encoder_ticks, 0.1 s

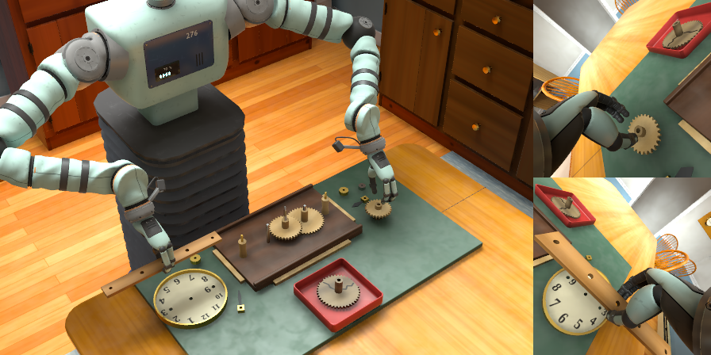R joints 43 76 -65 129 47 -72 100, 413 -265 136, 0 0 -100, 100 0 0, 27, tips 12 19 104, 16 59 105, 4 59 105. L joints 38 65 -54 103 50 -60 75, 501 303 93, 0 0 -100, -100 1 0, 28, tips 12 -19 104, 21 -60 105, 5 -60 105. Torso joints 286. Base. Camera 1453 -682 1264, -64 43 -63, 58 81 -3
2535,2918,1307,3513,2581,1224,3186,27,12,19,104,16,59,105,4,59,105,2478,2791,1431,3224,2618,1369,2900,28,12,-19,104,21,-60,105,5,-60,105,286,0,0,2048

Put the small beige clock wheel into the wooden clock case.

2535,2918,1307,3514,2581,1224,3186,12,14,38,99,17,46,101,4,54,103,2474,2785,1430,3218,2609,1373,2901,29,13,-19,104,21,-60,105,5,-60,106,286,0,0,2048
